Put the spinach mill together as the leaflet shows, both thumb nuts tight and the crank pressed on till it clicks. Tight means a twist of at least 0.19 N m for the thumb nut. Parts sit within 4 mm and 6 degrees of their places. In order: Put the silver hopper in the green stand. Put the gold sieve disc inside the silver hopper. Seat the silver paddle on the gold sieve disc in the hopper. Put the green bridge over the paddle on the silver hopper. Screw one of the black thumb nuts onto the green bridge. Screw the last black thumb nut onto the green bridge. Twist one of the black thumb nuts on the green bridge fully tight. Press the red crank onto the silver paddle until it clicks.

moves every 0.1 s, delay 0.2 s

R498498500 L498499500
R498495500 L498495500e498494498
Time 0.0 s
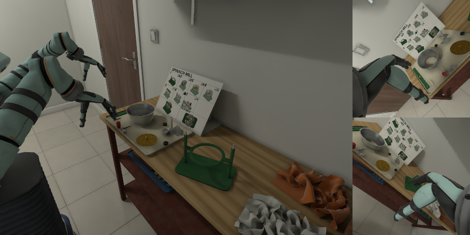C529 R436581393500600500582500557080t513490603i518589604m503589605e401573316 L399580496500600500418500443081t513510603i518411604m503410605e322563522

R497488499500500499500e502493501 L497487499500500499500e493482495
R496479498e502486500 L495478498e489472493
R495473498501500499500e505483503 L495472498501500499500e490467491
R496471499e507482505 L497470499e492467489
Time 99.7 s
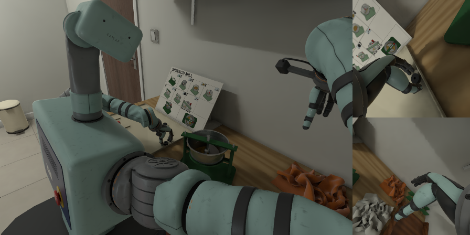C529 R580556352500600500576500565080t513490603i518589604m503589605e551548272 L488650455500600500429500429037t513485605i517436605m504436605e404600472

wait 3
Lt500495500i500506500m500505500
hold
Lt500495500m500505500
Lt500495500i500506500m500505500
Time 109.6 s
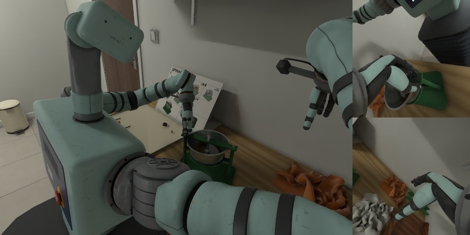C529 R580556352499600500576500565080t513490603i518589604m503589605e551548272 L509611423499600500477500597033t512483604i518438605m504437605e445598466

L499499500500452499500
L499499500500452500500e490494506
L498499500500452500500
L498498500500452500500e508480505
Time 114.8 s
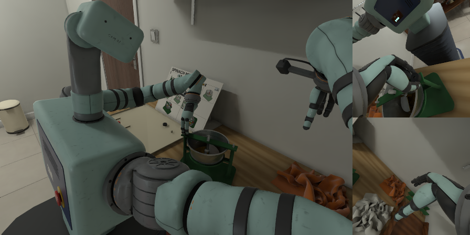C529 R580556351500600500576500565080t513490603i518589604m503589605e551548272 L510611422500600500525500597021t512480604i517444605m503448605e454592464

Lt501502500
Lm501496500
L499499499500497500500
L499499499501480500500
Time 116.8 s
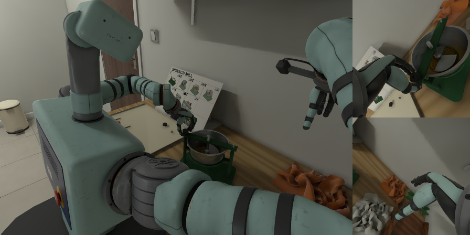C529 R580556352500600500576500565080t513490603i518589604m503589605e551548272 L510611423500600500422500438033t513483604i517438605m504438605e449576470

L498499501
hold
hold
hold
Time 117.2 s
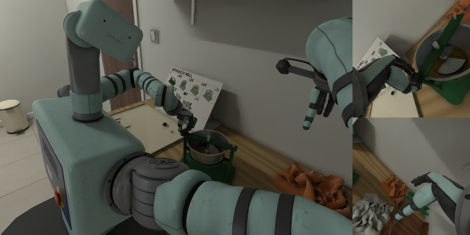C529 R580556352500600500576500565080t513490603i518589604m503589605e551548272 L509611423501600500430501429033t513483604i517438605m504438605e452570469

hold
Lt500497500i500503500m500502500
L498498500t500495500i500505500m500505500
Li500505500
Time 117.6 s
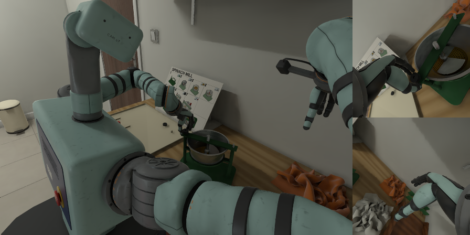C529 R580556351500600500576500565080t513490603i518589604m503589605e551548272 L510611423500600500429500429033t513483604i517438605m504438605e452570469

Lt500496500i500505500m500505500
Lt500497500i500505500m500505500
Lt500502500i500505500m500505500
Li500501500m500505500
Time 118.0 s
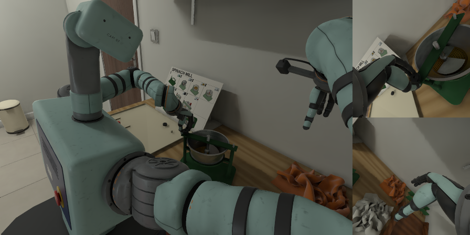C529 R580556352500600500576500565080t513490603i518589604m503589605e551548272 L509611423500600500429500429023t513479604i517444606m504443605e452570469

Lm500505500
L498499499499503500500m500503500
L498499499499520500500t500495499i500506498m500501499e484535506
L499499499500539500500t501490498i500509497m500502498
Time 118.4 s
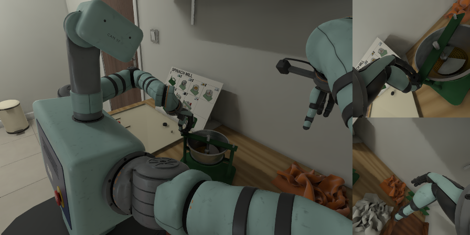C529 R580556352500600500576500565080t513490603i518589604m503589605e551548272 L510611423500600500429500430022t513481604i517445606m504448606e452570469

L498499499500548500500t501486497i500512497m500504498
L498499499500549499500e470548499
L499499499500549499500
L499499499500549499500e487528494
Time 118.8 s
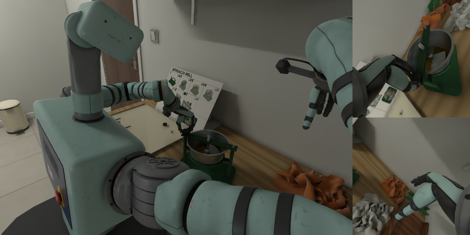C529 R580556352500600500576500565080t513490603i518589604m503589605e551548272 L510611423499600500402499480019t513478604i518445606m504448605e442588471

L499499499499549499500m500504498
L499499499499549500500e506512493
L498499499500548500500
L498499500500548500500e520498493
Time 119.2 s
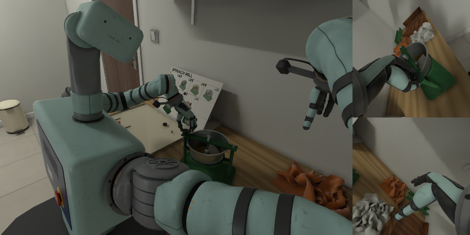C529 R580556352500600500576500565080t513490603i518589604m503589605e551548272 L510611423499600500415499552018t513478604i518446606m503448605e435600469

L498498500500548500500
L498498500500548499500
L498498500500549499500e530483492
L498498500500545500500
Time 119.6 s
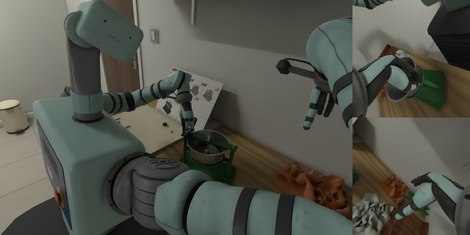C529 R580556351500600500576500565080t513490603i518589604m503589605e551548272 L510611422499600500473500596018t513478604i518446606m503448605e443600466

L499498500500527500500
hold
L498498501501501500500t500491498i499510497m500502500
Lt500492498i499509497
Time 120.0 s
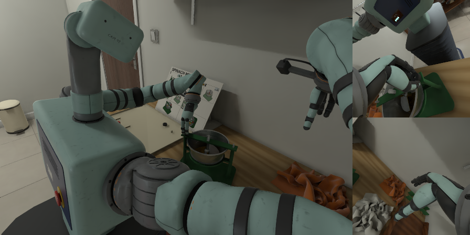C529 R580556351500600500576500565080t513490603i518589604m503589605e551548272 L510611422500600500525500597018t513478604i518446606m503448605e454592463

Lt500494499i499508498
Lt500498499i500503499m500501499
Lt500501500i501500500m500500499
Lt500501500i501499500m500499499
Lt500502500i500498500m500498500
Lt500503500i500498500m500498500
L498499500t500506500i500494499m500492500
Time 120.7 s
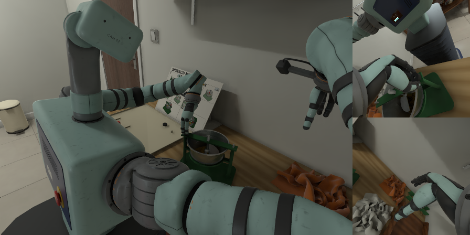C529 R580556352500600500576500565080t513490603i518589604m503589605e551548272 L510611422500600500526500597022t513479604i518443606m503446605e454592463

Lt500504500i500494499
Lt500502500i500496499
hold
L498498500500497500500
L499499500500479500500
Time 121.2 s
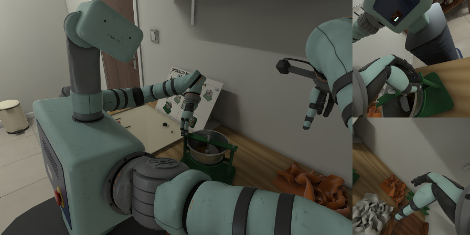C529 R580556352500600500576500565080t513490603i518589604m503589605e551548272 L510611422500600501526500597033t513484604i518438605m503439605e454592463

L499499500500461500500e478521505
L498498501500453500500
L498499501500452499500
L499499500500452499500e474512505
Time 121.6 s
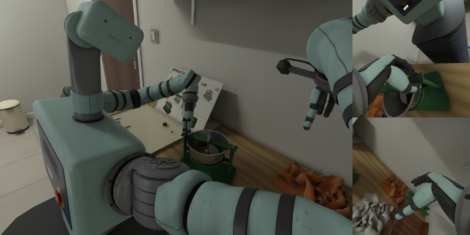C529 R580556351499600500576500565080t513490603i518589604m503589605e551548272 L510611422499600501495499600033t513484604i518438605m503438605e449596465

L499499500500452499500
L499499500500452499500e483500506
L498499500499452500500
L498498501499452500500e499487506
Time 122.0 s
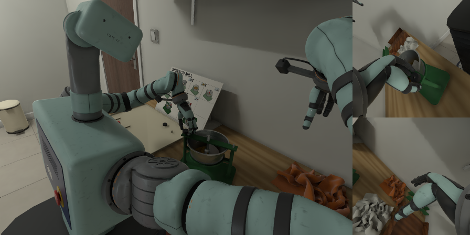C529 R580556352500600500576500565080t513490603i518589604m503589605e551548272 L510611423499600501428499569033t513484604i518438605m503438605e438600468

L499498501500452500500
L499499499500452500500
L498498499500452499500e526464500
L498498500500454499500
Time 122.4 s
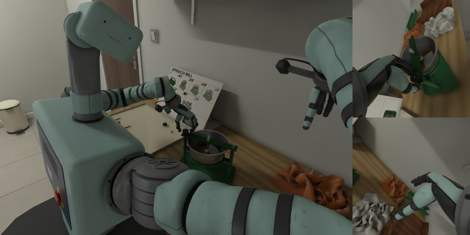C529 R580556352500600500576500565080t513490603i518589604m503589605e552548272 L510611423499600500400499502033t513484604i518438605m503438605e437594471

L499498500500459500500
L499497500500472500500
L499497500500486500500
hold
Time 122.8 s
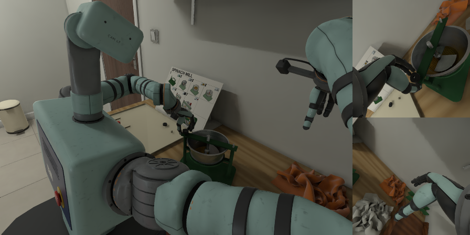C529 R580556352500600500576500565080t513490603i518589604m503589605e552548272 L510611423500600499421500438033t513484604i518438605m503438605e449576470

hold
L498499500500500500500
hold
hold
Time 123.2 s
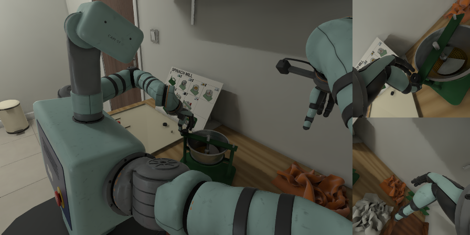C529 R580556352500600500576500565080t513490603i518589604m503589605e552548272 L510611423500600499429500429033t513484604i518438605m503438605e452570469

hold
hold
Lt500496500i500504500m500504500
hold
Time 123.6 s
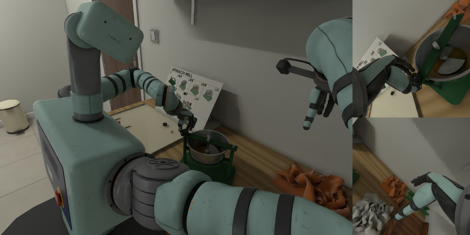C529 R580556351500600500576500565080t513490603i518589604m503589605e551548272 L510611423500600500429500429033t513484604i518438605m503438605e452570469

Lt500496500i500504500m500504500
Lt500497500i500504500m500504500
Lt500497500i500504500m500504500
Lt500502500i500504500m500504500
